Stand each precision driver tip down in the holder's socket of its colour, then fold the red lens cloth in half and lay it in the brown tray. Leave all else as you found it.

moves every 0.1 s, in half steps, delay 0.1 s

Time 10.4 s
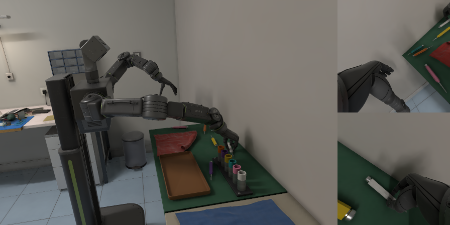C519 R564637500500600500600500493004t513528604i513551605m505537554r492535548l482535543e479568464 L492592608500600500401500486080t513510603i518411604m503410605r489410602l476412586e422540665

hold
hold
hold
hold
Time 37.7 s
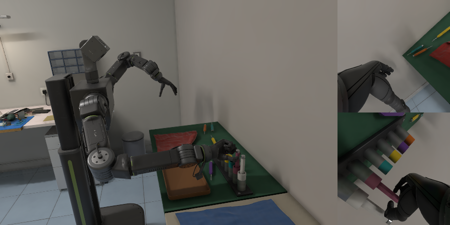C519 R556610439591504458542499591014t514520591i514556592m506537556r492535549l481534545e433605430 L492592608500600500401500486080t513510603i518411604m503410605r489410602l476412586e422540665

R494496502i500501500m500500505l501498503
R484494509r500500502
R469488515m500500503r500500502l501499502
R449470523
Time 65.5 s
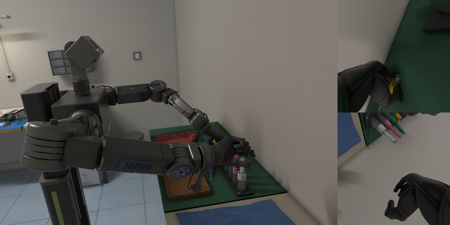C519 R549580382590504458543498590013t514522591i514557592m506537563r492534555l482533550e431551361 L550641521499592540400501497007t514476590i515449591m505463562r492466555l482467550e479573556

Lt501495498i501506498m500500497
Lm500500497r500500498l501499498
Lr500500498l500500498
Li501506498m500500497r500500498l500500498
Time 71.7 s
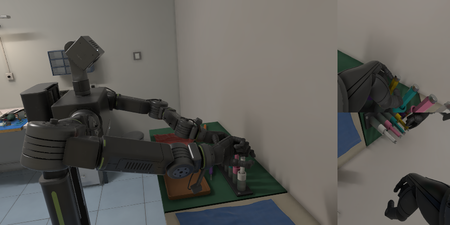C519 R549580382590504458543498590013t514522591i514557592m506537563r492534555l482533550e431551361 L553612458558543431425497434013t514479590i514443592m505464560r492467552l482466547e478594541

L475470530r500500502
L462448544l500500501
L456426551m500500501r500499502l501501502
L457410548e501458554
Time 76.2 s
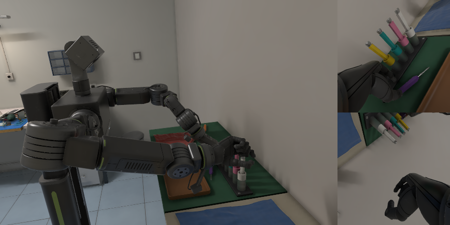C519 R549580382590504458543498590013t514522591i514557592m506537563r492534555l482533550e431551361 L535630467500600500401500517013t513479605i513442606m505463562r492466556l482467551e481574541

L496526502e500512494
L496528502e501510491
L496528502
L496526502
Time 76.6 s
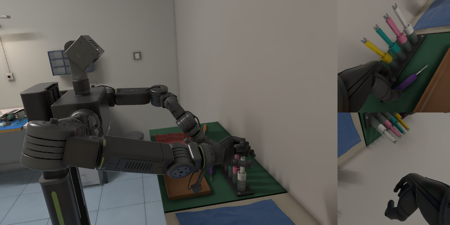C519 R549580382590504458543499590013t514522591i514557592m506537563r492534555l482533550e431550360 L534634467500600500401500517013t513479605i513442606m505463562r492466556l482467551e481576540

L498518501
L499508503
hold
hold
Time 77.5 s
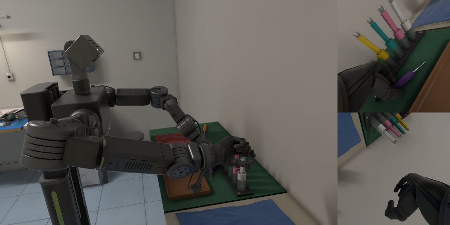C519 R549580382590504458543499590013t514522591i514557592m506537563r492534555l482533550e431550360 L534637467500600500401500517006t513474605i513447606m505463562r492466556l482467551e481577540

Lt500499500
Lt500495499i501506498r500500499l500500499
Lt501492497i502509496m500500497r500500497l500500498
Lt501491497
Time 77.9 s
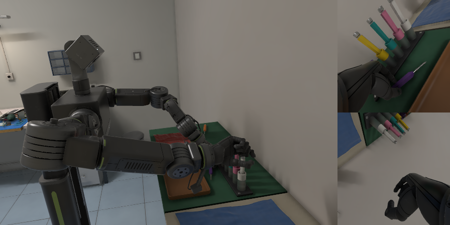C519 R549580382590504458543498590013t514522591i514557592m506537563r492534555l482533550e431550360 L534637467500600500401500517005t513474605i513450606m505463562r492466555l482467550e481577540

Lt501489497i501509497l501500498
Li501508498m500500497r500500498l501500498
Lt501490498r500500498
hold
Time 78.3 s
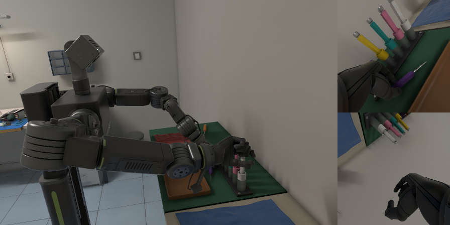C519 R548580382590504458543498590013t514522591i514557592m506537563r492534555l482533550e431550360 L534637467500600500401500517004t513473605i513449606m505463558r492466552l483467547e481577540

Li501509498m500500497r500500498l500500498
hold
hold
L497500514i502510497r500499498l500499499
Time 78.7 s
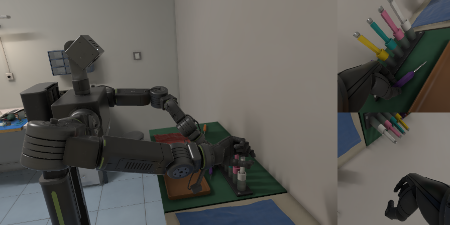C519 R548580382590504458543498590013t514522591i514557592m506537563r492534555l482533550e431551360 L534637467500600500401500517004t513473605i513449606m505463555r492466550l482467545e481577540

L496500528
L494500544
L494500552
L494500559
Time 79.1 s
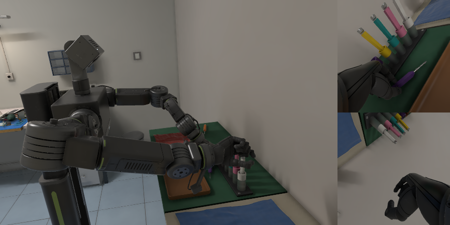C519 R548580382590504458543498590013t514522591i514557592m506537563r492534555l482533550e431551360 L534637472501600500401501517004t513473605i514450606m505463555r492465549l482466545e481577545

L493498561
L493498561e493488551
L492498560e490490550
L494500554
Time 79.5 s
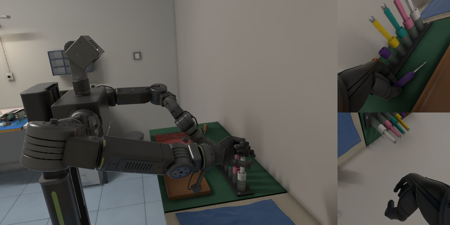C519 R548581382590504458542498591013t514522591i514557592m506537563r492534555l482533550e431551361 L533637482501600500401501517004t513473605i514450606m505463555r492465549l482466545e479576554

L495498545
L495500530
hold
hold
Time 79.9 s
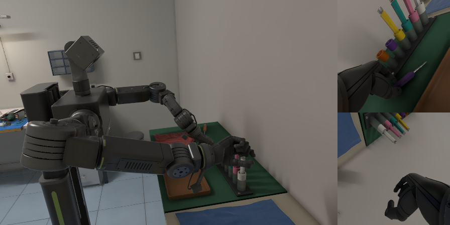C519 R548580382590504458543499590013t514522591i514557592m506537563r492534555l482533550e431551361 L533637488500600500401500517004t513473605i514450606m505463555r492465549l482466545e478575559

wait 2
Lt500493498i500507498r499499500l500499499
Lt500498499i500502499r500499500l500500499
Lt500501500i500499500r500501500l500500501
Lt500501500r500501500l500501501
L498498501t500502500i500498500
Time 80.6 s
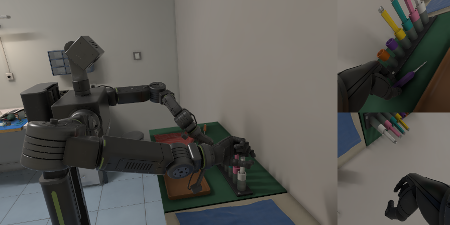C519 R549580382590504458543498590013t514522591i514557592m506537563r492534555l482533550e431551361 L533637488500600500401500517006t513475605i513448606m505463555r492466549l482466545e478575559

Lt500502500i500498500
Lt500505500i499493500m500500501r500500501
Lt500508500i500491500m500500504r500501502l500500501
Lt500506499i500493499r500500505
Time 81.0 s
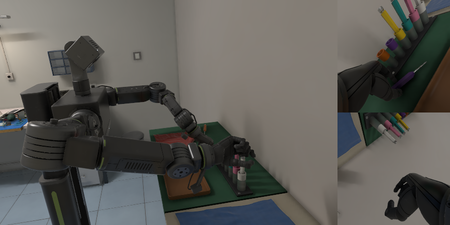C519 R549580382590504458543498590013t514522591i514557592m506537563r492534555l482533550e431551361 L533637488500600500401500517014t513479605i513442606m506463556r492466550l482466545e478575559

Li500497499m500500503r500500504l500500501
Lm500500504r500500503l500500501
Lt500499500i499498500r500500502l500500501
Lt500499500r500500502l500500501
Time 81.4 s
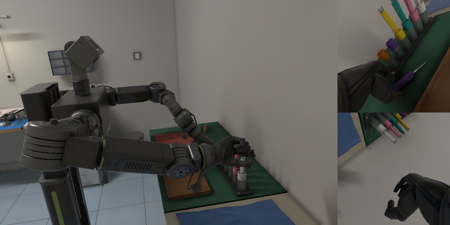C519 R548580382590504458543498590013t514522591i514557592m506537563r492534555l482533550e431551361 L533637488500600500401500517018t513483604i513441605m506463561r492466554l481466547e478575559

Ll500500501
L499496503l501500501
L499484503i499497500m500500501l501501503
L500472504l500500501
L501466513l500500501
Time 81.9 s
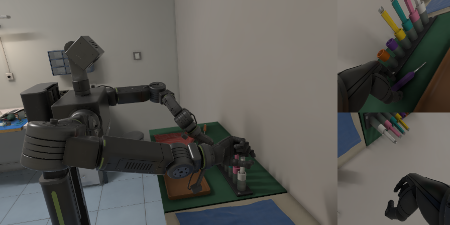C519 R549580382590504458543498590013t514522591i514557592m506537563r492534555l482533550e431551361 L533636488500600500401500517018t513482604i512439605m506463562r492466555l482467549e478574559

L501466523i500501500l500500501
L502476532
L506486534
L504494526
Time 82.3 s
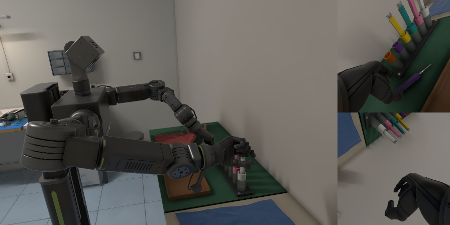C519 R548580382590504458543498590013t514522591i514557592m506537563r492534555l482533550e431551361 L533631491500600500401500517018t513482604i512439605m506463563r492466555l482467550e477572563

hold
hold
hold
hold
hold
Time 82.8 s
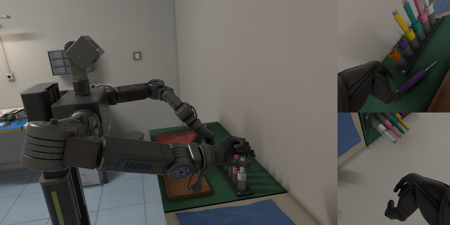C519 R549580382590504458543498590013t514522591i514557592m506537563r492534555l482533550e431551361 L534631493500600500401500517018t513482604i512439605m506463563r492466555l482467550e476572564

Lt500501501i500499501
Lt500507502i500492502
Lt500517502i500482501
Lt500524499i501477498
Lt500522497i501481497
hold
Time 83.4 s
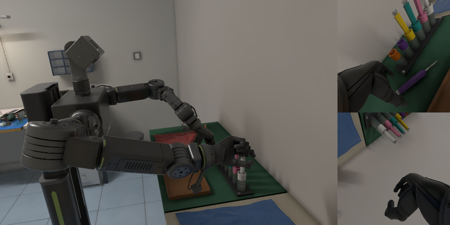C519 R549580382590504458543498590013t514522591i514557592m506537563r492534555l482533550e431551361 L534631493500600500401500517052t513504605i513416605m506463563r492466555l482467550e476572564

hold
hold
hold
L498506501t500492500i500505501
L498516501t500488497i499510498
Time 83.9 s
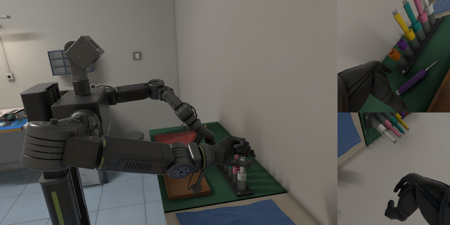C519 R549580382590504458543498590013t514522591i514557592m506537563r492534555l482533550e431551361 L534631493500600500401500517058t513509604i513413604m506463563r492466555l482467550e476572564

L498526501500502500500t500485491i500511495e502508495
L497532499t500487487i500512488
L496534500t500489490i500511489
L496534500t501489494i501510492
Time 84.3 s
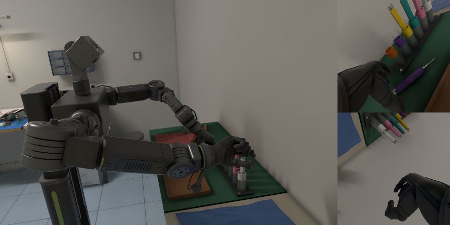C519 R549580382590504458543498590013t514522591i514557592m506537563r492534555l482533550e431551361 L534636493500600500402500518032t513491593i513430595m506463563r492466555l482467550e477574563

L498532501t501491498i501510497
L499528503t500498499i500503499m500500499
L499518503t500500499i500502500m499500500
Lt500499500i500502500
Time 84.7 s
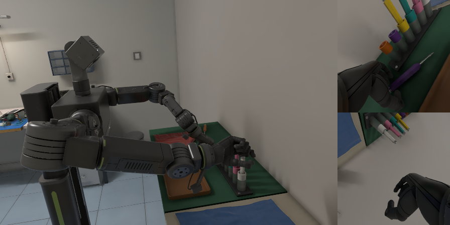C519 R549580382590504458543499590013t514522591i514557592m506537563r492534555l482533550e431551361 L534641493500600500402500518022t513485590i513437592m505463562r492466555l482467550e477577563

hold
Lt500501500i500501499
Lt500498499i501504499m501500499r500500499l500500499
Lt500495499i501506498m501500497r500500497l501500498
Lt500496501i500504501m501500500r500500501l501500500
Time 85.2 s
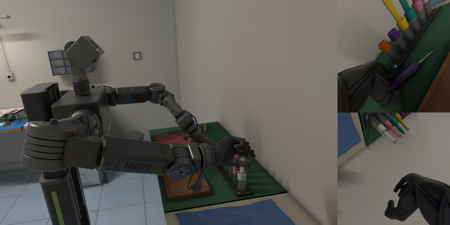C519 R549580382590504458543498590013t514522591i514557592m506537563r492534555l482533550e431551361 L534641493500600500402500518018t514483590i514440591m505463562r492466555l482467550e477577563

L498500501t500496501i500504501m500500501r500500501l500500501
Li500503501
Lt501497500i501505500
L496500502t501497499i501505500
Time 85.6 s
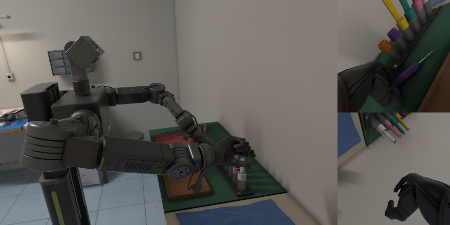C519 R549580382590504458543498590013t514522591i514557592m506537563r492534555l482533550e431551361 L534641493500600500402500518011t514478591i515446591m505463562r492466555l482467550e477578563

Lt501497499i501505500
Lt500497500i500505500
Lt500501500i500501500
Lt500498499i500502499m500500499r500500499l501500499
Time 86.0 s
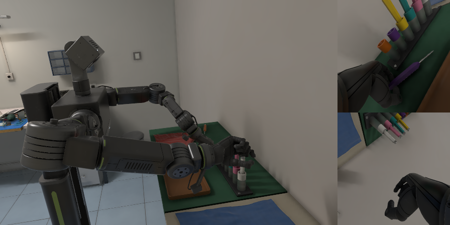C519 R549580382590504458543498590013t514522591i514557592m506537563r492534555l482533550e431551361 L534641493500600500402500518006t514476591i515450592m505463562r492466555l482467550e477578563

Lt501495497i501504497m500500497r500500497l501500498
hold
Lt501494498i501506498m500500497l501500498
L498496501t500495499m500500497r500500498l500500498
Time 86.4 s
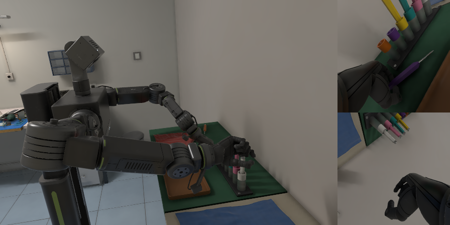C519 R549580382590504458543498590013t514522591i514557592m506537563r492534555l482533550e431551361 L534642493500600500402500518005t515474589i515450590m505463560r492466553l483467548e477578563

L498482501499502498500r500500498
L499462498502504495500m500500497r500500498l500500498
L500436496505514485500r500500498
L500416489511524474500e497450508
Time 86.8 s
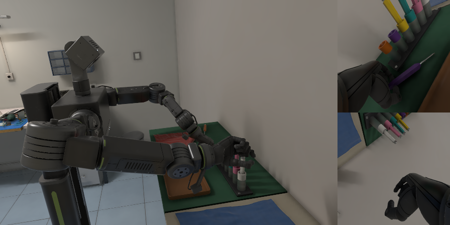C519 R549580382590504458543499590013t514522591i514557592m506537563r492534555l482533550e431551361 L534638493502600500402502519005t514475590i515451591m505463556r492467551l482467546e476575563

L500406485514536462500m500500498r500500498l500499498
L500408478518544454500
L500414478520548449500
L502422478522550448500m500499498r500499499l500499499
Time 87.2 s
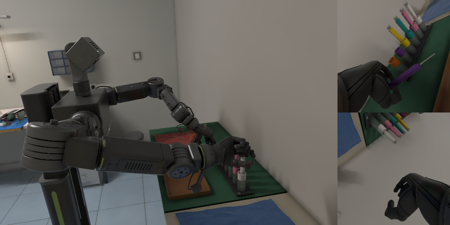C519 R548580382590504458543498590013t514522591i514557592m506537563r492534555l482533550e431551361 L535624490523597506410519539005t514475590i515451591m505463554r492467549l482466544e475567566

L502428478521550446500
L502434478519550447500e492480516
L502438480519550447500
L504442479519550447500r499499499
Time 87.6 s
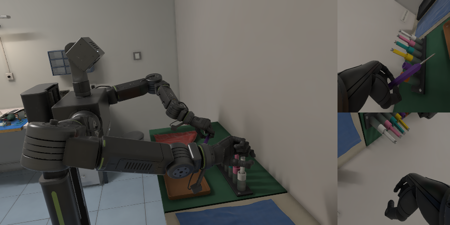C519 R549580382590504458543498590013t514522591i514557592m506537563r492534555l482533550e431551361 L537612486553585506433537565005t514475590i515451591m505462552r492466548l482465543e474563569

L504446479521550446500
L507448480521550446500
L507452480519548447500
L507454480519550447500
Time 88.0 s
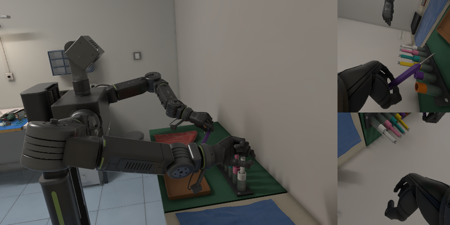C519 R549580382590504458543499590013t514522591i514557592m506537563r492534555l482533550e431551360 L539602482576565497467543584005t514475590i515451591m505462552r491465547l482465543e472564572

L509456481519550447500
L511460480521550446500
L514462481521550446500
L516468480521550446500
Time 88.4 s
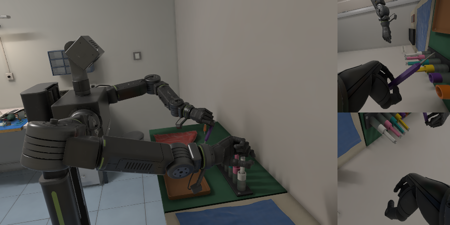C519 R548580382590504458543499590013t514522591i514557592m506537563r492534555l482533550e431551360 L541595478589541479504538593005t514475590i515451591m505462552r491465547l482465543e471570575

L519472479519550447500
L524478479521550446500
L528484480520548449500
L530492479519544451500
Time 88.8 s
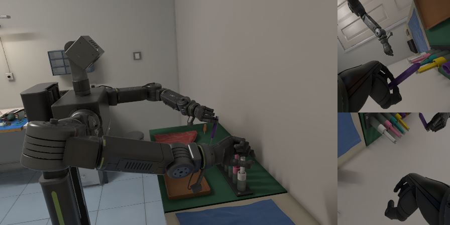C519 R548580382590504458543499590013t514522591i514557592m506537563r492534555l482533550e431551361 L545589473589518457540520590005t514475590i515451591m505462552r491465547l482465543e472584572

L530504479514536462500
L527512480508524473500
L516510487
L506504493501506493500
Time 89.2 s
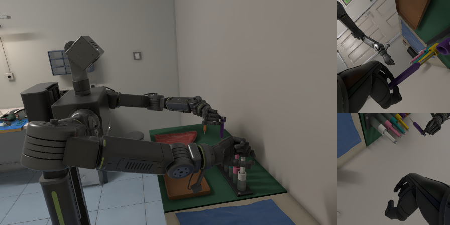C519 R549580382590504457543498590013t514522591i514557592m506537563r492534555l482533550e431551361 L550590469581504442558503581005t514475590i515451591m505462552r491465547l482465543e474593562

hold
hold
hold
hold
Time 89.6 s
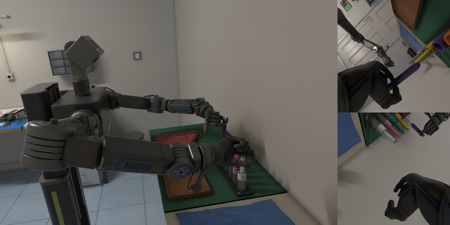C519 R549580382590504458543499590013t514522591i514557592m506537563r492534555l482533550e431551361 L551590468580503440560501580005t514475590i515451591m505462552r491465547l482465543e474594561

L497512499497500499500
L497526499
L497542497
L497552499497500499500
L498558501
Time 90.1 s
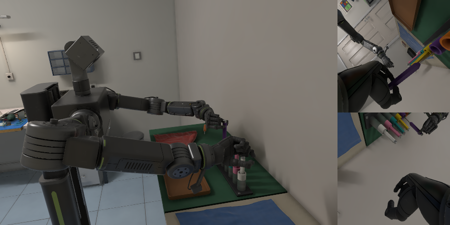C519 R549580382590504458543498590013t514522591i514557592m506537563r492534555l482533550e431551361 L551594468580502440560502580005t514475590i515451591m505462552r491465547l482465543e473598560

L496560502
L496554502
L496546502
L496538502
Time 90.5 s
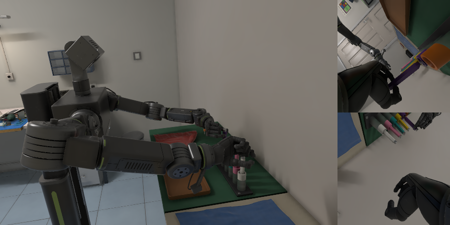C519 R549580382590504458543499590013t514522591i514557592m506537563r492534555l482533550e431551361 L551604468580501440560502580005t514475590i515451591m505462552r491465547l482465543e471604558

L496532502
L498520501
L498510501
hold
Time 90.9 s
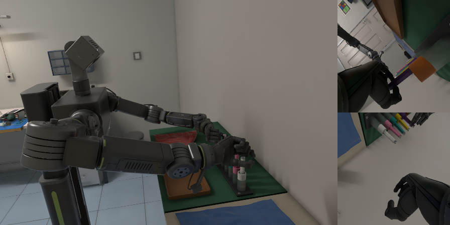C519 R549580382590504458543499590013t514522591i514557592m506537563r492534555l482533550e431551361 L551609468580501440560502580005t514475590i515451591m505462552r491465547l482465543e471607557

hold
hold
L497500503t501496498i501503499r500499500
L497502503t500499499i500501499
Lt500501500i500499500r500501500
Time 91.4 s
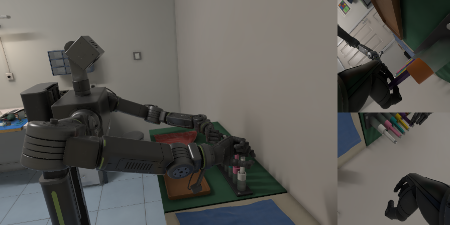C519 R549580382590504458543498590013t514522591i514557592m506537563r492534555l482533550e431551361 L551609468580501440560502580005t515475590i516451591m505462552r491465547l482465543e470607557

Lt500502500r500501500
L498498501t500502500i500499500
Lt500503500i500498500
Lt499505500i499494500m500500502r500500501l500500501
